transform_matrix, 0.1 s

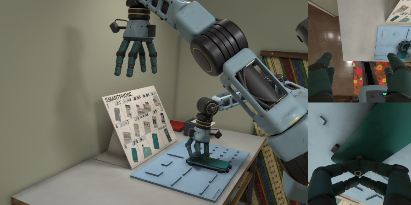R 472 -234 29, 12 12 -99, -71 71 0, 0, tips 19 -6 109, 19 7 109, -19 7 109, -19 -7 109. L 522 152 410, 0 0 -100, 0 -100 0, 112, tips 19 66 131, 19 -66 131, -19 -66 131, -19 66 131. Base. Camera 80 869 497, 46 -86 -21, -88 -48 5
right matrix: -0.698 -0.707 0.115 0.472 -0.697 0.707 0.116 -0.234 -0.163 0.001 -0.987 0.029; gripper: 0.000; thumb: 0.019 -0.006 0.109; index: 0.019 0.007 0.109; middle: -0.019 0.007 0.109; ring: -0.019 -0.007 0.109
left matrix: 1.000 0.000 -0.003 0.522 0.000 -1.000 0.001 0.152 -0.003 -0.001 -1.000 0.410; gripper: 0.112; thumb: 0.019 0.066 0.131; index: 0.019 -0.066 0.131; middle: -0.019 -0.066 0.131; ring: -0.019 0.066 0.131
base: 0.000 0.000 0.000

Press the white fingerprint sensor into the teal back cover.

right matrix: -0.698 -0.707 0.115 0.472 -0.698 0.707 0.116 -0.234 -0.164 0.001 -0.987 0.026; thumb: 0.019 -0.004 0.108; index: 0.019 0.003 0.107; middle: -0.019 0.003 0.107; ring: -0.019 -0.003 0.107
